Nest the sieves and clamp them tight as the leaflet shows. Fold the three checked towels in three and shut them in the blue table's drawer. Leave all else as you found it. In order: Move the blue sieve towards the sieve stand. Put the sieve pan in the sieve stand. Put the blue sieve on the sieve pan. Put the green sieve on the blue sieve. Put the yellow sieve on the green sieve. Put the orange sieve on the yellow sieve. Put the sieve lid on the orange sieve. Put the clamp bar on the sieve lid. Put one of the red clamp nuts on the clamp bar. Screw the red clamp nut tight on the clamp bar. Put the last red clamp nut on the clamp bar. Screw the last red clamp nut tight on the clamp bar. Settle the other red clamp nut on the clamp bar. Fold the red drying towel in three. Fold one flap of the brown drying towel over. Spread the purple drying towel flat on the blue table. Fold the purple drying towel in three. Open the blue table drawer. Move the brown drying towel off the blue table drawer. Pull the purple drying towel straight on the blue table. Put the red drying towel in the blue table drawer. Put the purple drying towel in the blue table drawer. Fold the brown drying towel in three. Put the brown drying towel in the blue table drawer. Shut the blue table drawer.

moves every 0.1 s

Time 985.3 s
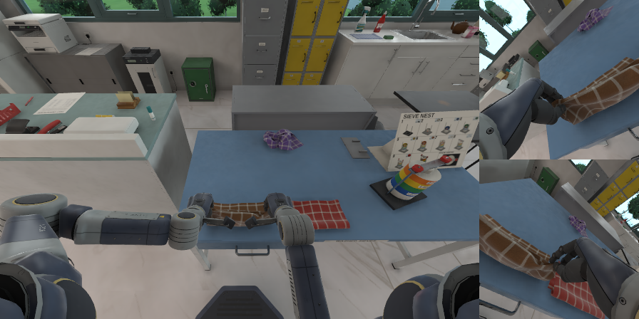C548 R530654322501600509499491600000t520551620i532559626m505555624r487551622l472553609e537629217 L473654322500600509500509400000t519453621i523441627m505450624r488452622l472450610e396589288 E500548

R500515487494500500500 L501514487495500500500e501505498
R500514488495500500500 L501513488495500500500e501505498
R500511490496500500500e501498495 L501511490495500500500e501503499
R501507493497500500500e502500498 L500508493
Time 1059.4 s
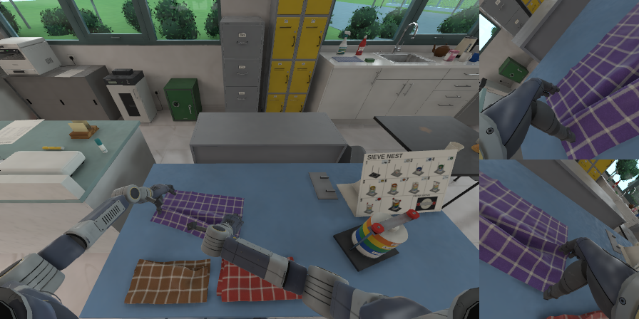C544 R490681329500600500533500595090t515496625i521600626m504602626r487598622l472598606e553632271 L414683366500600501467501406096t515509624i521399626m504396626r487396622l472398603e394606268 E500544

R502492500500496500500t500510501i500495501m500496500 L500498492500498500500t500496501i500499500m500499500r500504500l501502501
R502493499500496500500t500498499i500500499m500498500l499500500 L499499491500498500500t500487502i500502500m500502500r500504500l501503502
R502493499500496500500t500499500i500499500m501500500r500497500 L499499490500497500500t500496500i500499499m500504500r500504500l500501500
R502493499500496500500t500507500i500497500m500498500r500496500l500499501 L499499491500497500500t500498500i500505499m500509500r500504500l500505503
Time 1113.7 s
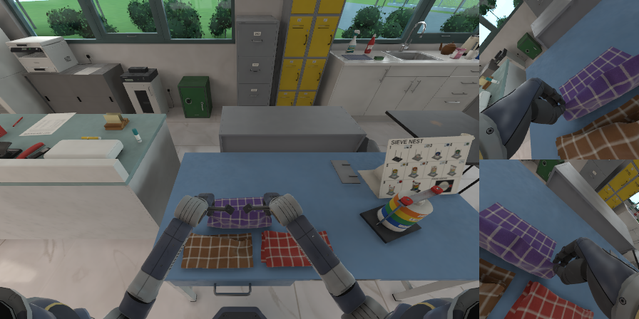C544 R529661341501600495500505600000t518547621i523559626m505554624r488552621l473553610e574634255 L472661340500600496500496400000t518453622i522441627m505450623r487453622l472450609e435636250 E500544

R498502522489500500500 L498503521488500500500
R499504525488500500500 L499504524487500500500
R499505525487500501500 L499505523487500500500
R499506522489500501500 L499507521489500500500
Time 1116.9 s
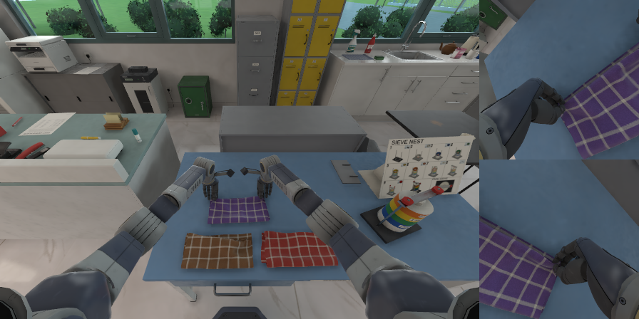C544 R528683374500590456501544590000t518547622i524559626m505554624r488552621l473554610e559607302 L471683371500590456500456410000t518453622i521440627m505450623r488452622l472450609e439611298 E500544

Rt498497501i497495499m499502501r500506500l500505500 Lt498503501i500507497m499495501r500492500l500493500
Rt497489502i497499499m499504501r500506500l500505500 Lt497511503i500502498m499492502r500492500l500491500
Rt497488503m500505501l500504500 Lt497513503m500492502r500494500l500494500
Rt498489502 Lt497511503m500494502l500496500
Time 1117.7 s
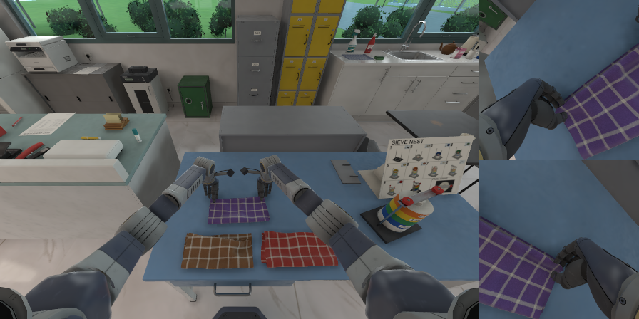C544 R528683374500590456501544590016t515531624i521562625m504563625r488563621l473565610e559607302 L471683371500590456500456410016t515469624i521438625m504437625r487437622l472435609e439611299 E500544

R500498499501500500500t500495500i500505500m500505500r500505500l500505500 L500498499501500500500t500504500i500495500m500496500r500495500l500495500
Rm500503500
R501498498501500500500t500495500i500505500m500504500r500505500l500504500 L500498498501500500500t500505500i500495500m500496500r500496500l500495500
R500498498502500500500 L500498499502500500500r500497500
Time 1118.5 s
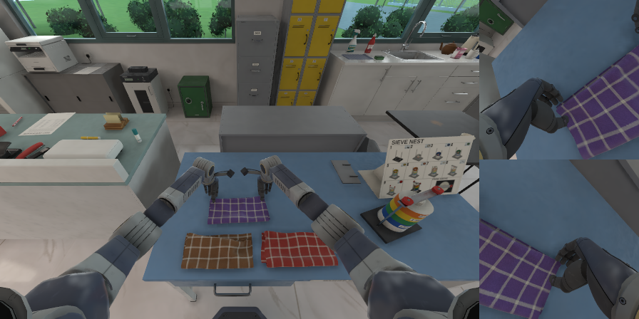C544 R528680374500593462501538593033t515523624i521571625m504571625r488572621l473573610e563610300 L471680371500593462500462407033t515477624i521429625m504429625r487429622l472427609e436613296 E500544

R500483496508500500500e518507490 L499483496508500500500t500501500
R500480493509500500500e518510486 L500480494509500500500
R500479489510500500500e518512482 L500479490510500500500
R500479484511500500500 L500479484511500500500
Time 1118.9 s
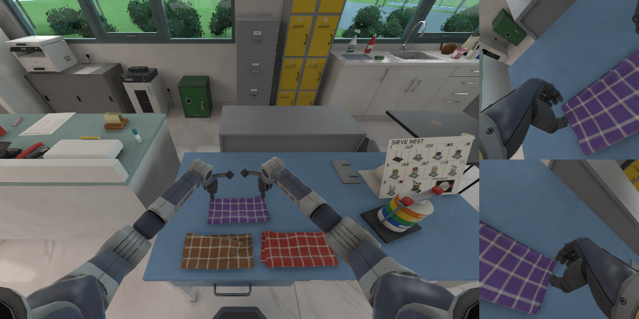C544 R528673372500597475501525597033t515523624i521571625m504571625r488572621l473573610e571614293 L471673370500597474500474403034t515477624i521429625m504428625r487428622l472427609e430618289 E500544

R500478479511500500500 L500479479511500500500
R500478476511500500500 L500479475511500500500
R500479476511499500500 L500479475511500500500
R500482477509499500500 L500481478509500500500
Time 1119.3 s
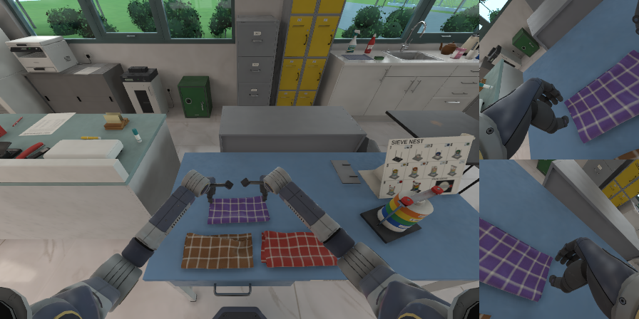C544 R528664364500600492500508600033t515523624i521571625m504571625r488572621l473573610e577622281 L470664361500600492500492400034t515477624i521429625m504428625r487428622l472427609e426626275 E500544

R499486482507500500500 L500485482507500500500
R499490488505500500500 L500491488505500500500
R500494493 L500495494
R500498497501500500500
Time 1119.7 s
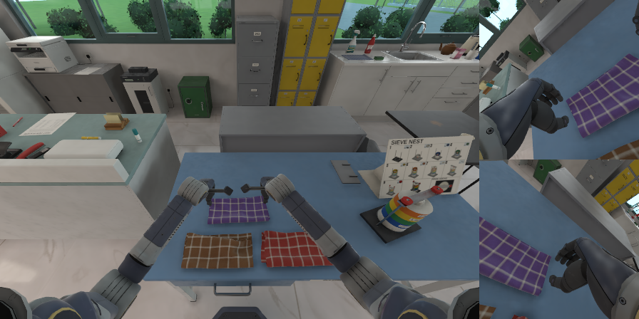C544 R528659359500600500500500600033t515523624i521571625m504571625r488572621l473573610e578626274 L471659356500600500500500400034t515477624i521429625m504428625r487428622l472427609e427630268 E500544

R500500499 L500499499
hold
R500499499 L500499498501500500500
hold
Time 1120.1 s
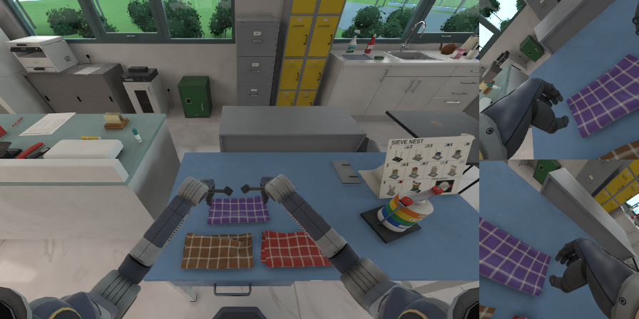C544 R528660359500600500500500600033t515523624i521571625m504571625r488572621l473573610e578626273 L471659356500600500500500400034t515477624i521429625m504428625r487428622l472427609e427630267 E500544

hold
hold
hold
R500500500 L500501500
hold
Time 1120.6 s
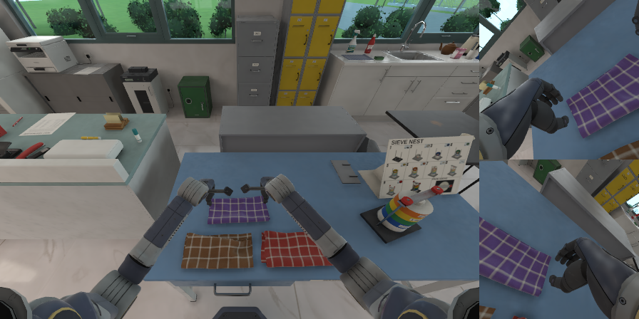C544 R528660359500600500500500600033t515523624i521571625m504571625r488572621l473573610e578626274 L471660356500600500500500400034t515477624i521429625m504428625r487428622l472427609e427630267 E500544

hold
hold
B498499500
B493495500
B485488500
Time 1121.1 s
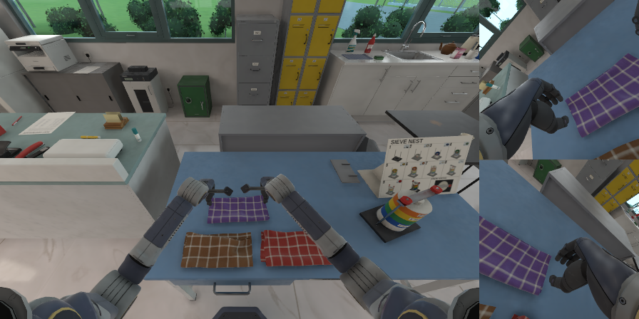C544 R528660358500600500500500600033t515523624i521571625m504571625r488572621l473573610e578626273 L471660356501600500500500400034t515477624i521429625m504428625r487428622l472427609e427630266 E500544

B476481500
B467474499
B460469499
B455465500
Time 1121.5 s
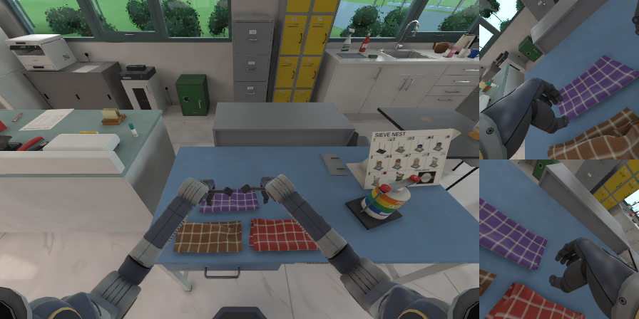C544 R528660358500600500500500600033t515523624i521571625m504571625r488572621l473573610e576627275 L471660355500600500500500400034t515477624i521429625m504428625r487428622l472427609e425630269 E500544

R500500499 B452463500
B450461499
B448460499
B448460500
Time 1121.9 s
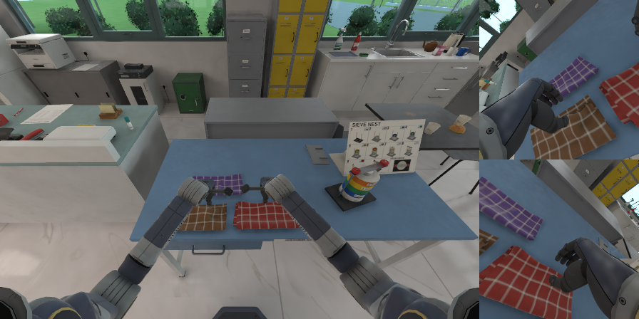C544 R527660359500600500500500600033t515523624i521571625m504571625r488572621l473573610e575626276 L471660356500600500500500400034t515477624i521429625m504428625r487428622l472427609e425630270 E500544

B450461500
B454464499
B458468499
B464472500
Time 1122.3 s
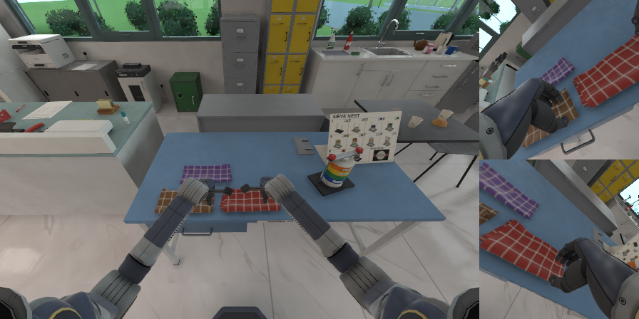C544 R527660360500600500500500600033t515523624i521571625m504571625r488572621l473573610e577626275 L470660357500600500500500400034t515477624i521429625m504428625r487428622l472427609e426630268 E500544

B471477500
B480484500
B488491500
hold
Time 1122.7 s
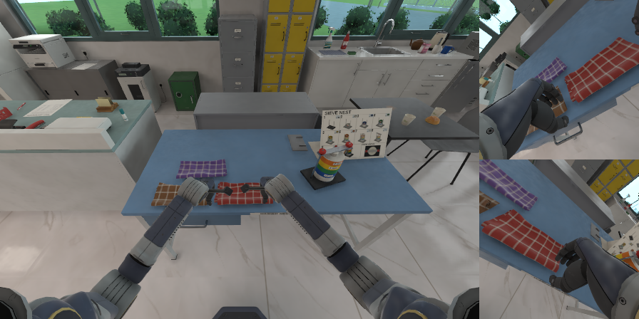C544 R527660360500600500500500600033t515523624i521571625m504571625r488572621l473573610e576626275 L470660357500600500500500400034t515477624i521429625m504428625r487428622l472427609e426630269 E500544

hold
hold
hold
hold
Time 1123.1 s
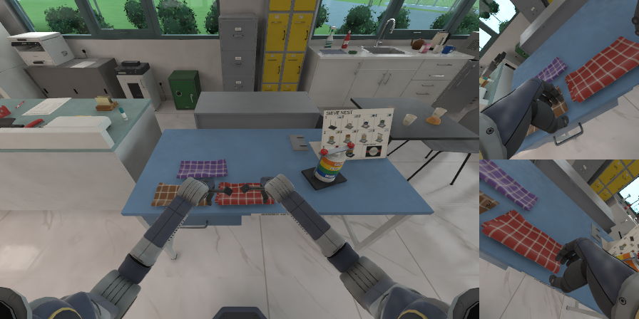C544 R528660359500600500500500600033t515523624i521571625m504571625r488572621l473573610e578626273 L471660356500600500500500400034t515477624i521429625m504428625r487428622l472427609e427630267 E500544

hold
hold
hold
hold
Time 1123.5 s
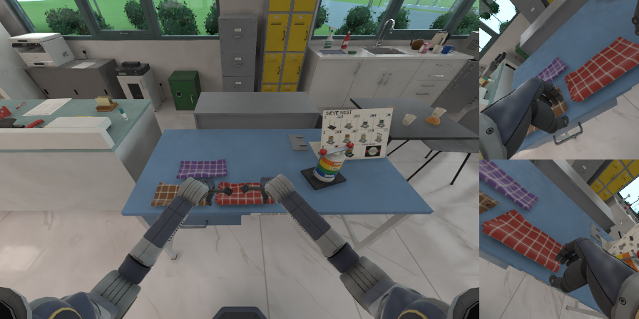C544 R527660359500600500500500600033t515523624i521571625m504571625r488572621l473573610e577626274 L470660356500600500500500400034t515477624i521429625m504428625r487428622l472427609e427630267 E500544

hold
L496502497502500500500
L492506494504500500500t500499500r500501500
L485512489507500500500i500501500m500501500
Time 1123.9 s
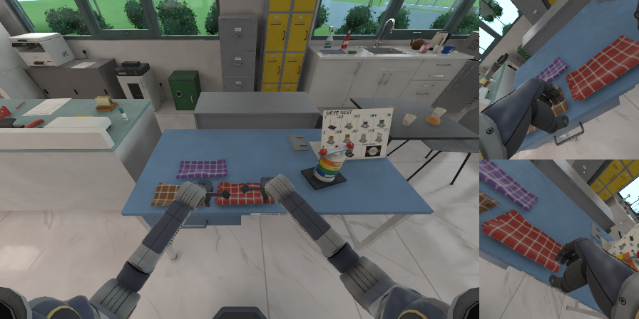C544 R527660359500600500500500600033t515523624i521571625m504571625r488572621l473573610e577626274 L468662355500600504500504400034t515477624i521429625m504428625r487429622l472427609e428631263 E500544

L479516486509500500500i500499500m500499500r500501500l500501500
L476518484511500500500t501495499i500502500m500501500r500501500
L476518485512500500500t500499500i500501500m500502500
L476519486512501500500t500496499i500502500m500501500r500501500l500501500
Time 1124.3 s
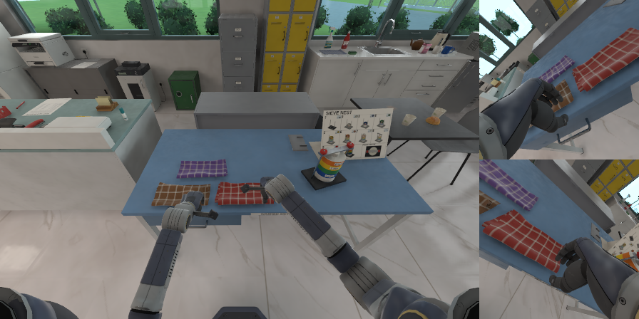C544 R528660359500600500500500600033t515523624i521571625m504571625r488572621l473573610e578626274 L459669350501598518500518402030t515474624i521430625m504429625r487430622l472427609e446637239 E500544

L473524486513501501500t500500501e566492468
L473529486513500501500t500495499i500503500m500501500r500501500l500501500
L475533489512500501500t500501500i500501500m500501500
L477532494510500501500t500502500m500502500
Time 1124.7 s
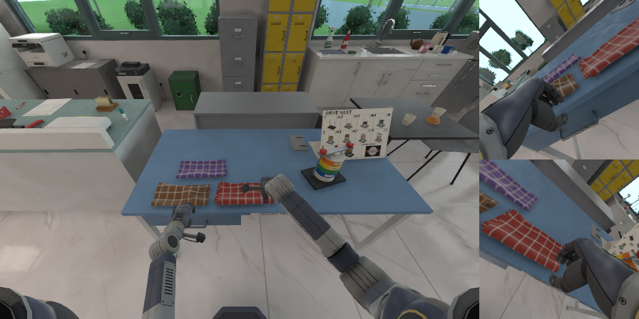C544 R527660359500600500500500600033t515523624i521571625m504571625r488572621l473573610e577626274 L447682346501592538500538408026t515472624i521432625m504430625r488431622l472428609e464634228 E500544

L482528498508499501500
L488524501506499500500
L492524502504500500500
L495525502503500500500
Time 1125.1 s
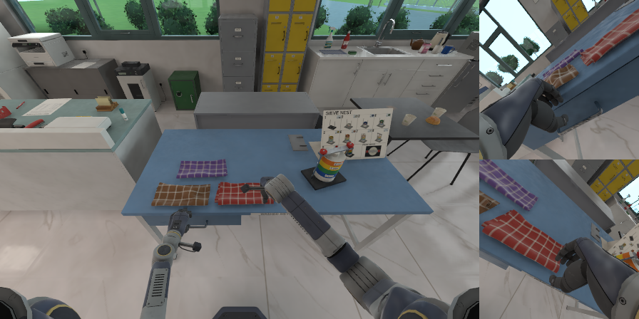C544 R527660359500600500500500600033t515523624i521571625m504571625r488572621l473573610e578626274 L442694347500589545500545411028t515474624i521432625m504432625r488431622l472428609e458635229 E500544

L497525502503500501500
L498522501
L498517501
L500511501m500499501
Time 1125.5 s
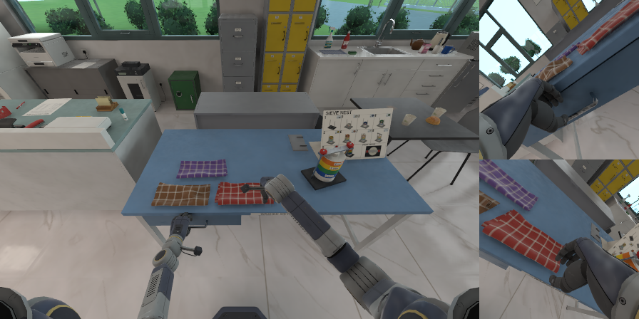C544 R527660359500600500500500600033t515523624i521571625m504571625r488572621l473573610e578626274 L441702347500588547500547412027t515474624i521432625m504433625r488431622l472428609e455636232 E500544

L500506500m500498501
L500503500
hold
Lm500497500
Lm500497501
Lm500496501
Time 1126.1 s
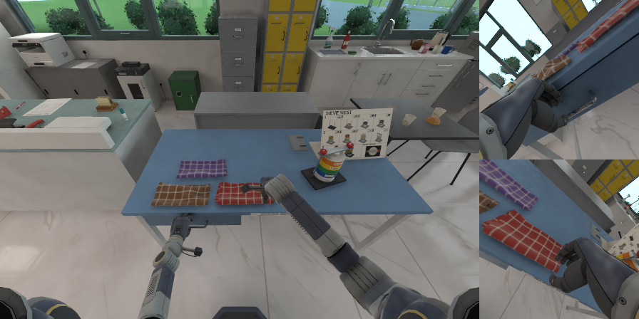C544 R527660359500600500500500600033t515523624i521571625m504571625r488572621l473573610e578626274 L441704348500588547500547412027t515475624i521432625m504433625r488431622l472428609e454637233 E500544

L501501500
L501504500
L501508501m500496501
L500512501
